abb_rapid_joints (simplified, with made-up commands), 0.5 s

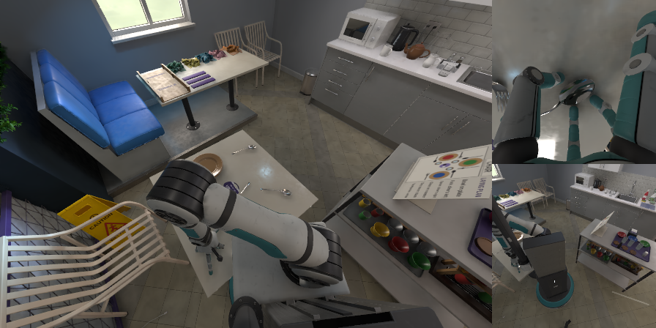R joints -70 51 125 -3 4 -2, 185 347 14, 0 0 -100, 26 97 0, 58, tips 0 -38 147, 113 -37 129, 22 30 146, -22 30 146, -113 -36 129. Torso joints 751. Base. Head -5 54. Camera 13 183 947, 59 -5 -81, -9 -100 0
MoveAbsJ [-70.3,51.4,124.7,-2.7,3.7,-2.2], v10, fine, tool0;
g_MoveTo 58.4;
Set_thumb [0.0,-37.5,146.5];
Set_index [113.1,-36.6,128.9];
Set_middle [21.8,29.9,146.2];
Set_ring [-22.0,29.9,146.4];
Set_little [-113.3,-36.5,128.9];
Set_torso [751.4];
Set_base [0.0,0.0,0.0];
Set_head [-5.0,54.0];

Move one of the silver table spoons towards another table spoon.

MoveAbsJ [-70.3,51.6,124.5,-2.9,3.8,-2.0], v10, fine, tool0;
g_MoveTo 30.1;
Set_thumb [0.0,-22.0,146.6];
Set_index [113.1,-36.5,129.1];
Set_middle [12.6,17.8,146.3];
Set_ring [-12.8,17.9,146.4];
Set_little [-113.3,-36.4,129.0];
Set_base [-0.1,0.2,0.0];
